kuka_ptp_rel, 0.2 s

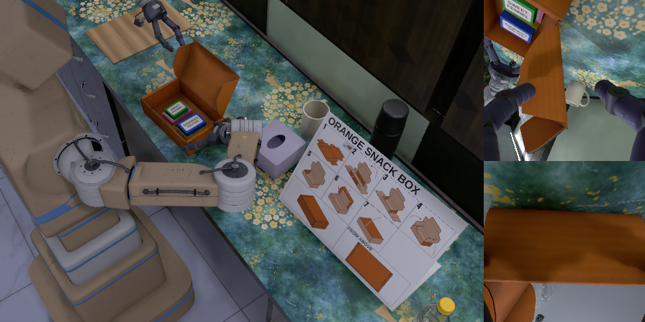R joints 91 45 -104 97 -36 28 -33, 413 -123 844, -5 74 -67, -100 -6 0, 126, tips 0 -78 142, 0 81 142. L joints 97 41 -89 75 -55 39 -2, 504 151 960, 6 -78 -62, 81 40 -43, 56, tips 0 37 146, 0 -36 147. Torso joints 412. Base. Camera -103 -950 2006, 37 47 -80, 78 -62 0

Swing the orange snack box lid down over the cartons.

R: PTP_REL {A1 0.01, A2 0.01, A3 0.01, A4 0.07, A5 0.00, A6 -0.05, A7 0.03}
L: PTP_REL {A1 4.34, A2 -5.49, A3 -6.98, A4 -8.46, A5 -1.97, A6 8.34, A7 -9.82}
L: GRIP(73.3)
